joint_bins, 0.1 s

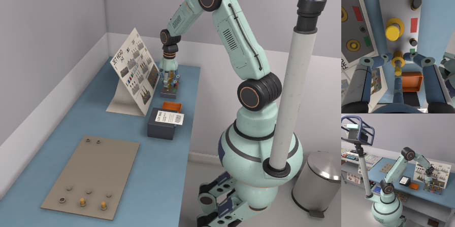R joints 42 30 105 8 39 166, 352 -328 69, 1 -1 -100, -83 56 -1, 28, tips 0 -23 147, 19 11 147, -19 11 147. Torso joints 282. Base. Camera 209 908 807, 7 -80 -60, -99 -13 6

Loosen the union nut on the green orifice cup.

128 128 128 128 128 125 21 128 132 127 123 126 126 132 126 126 128 128 128 128
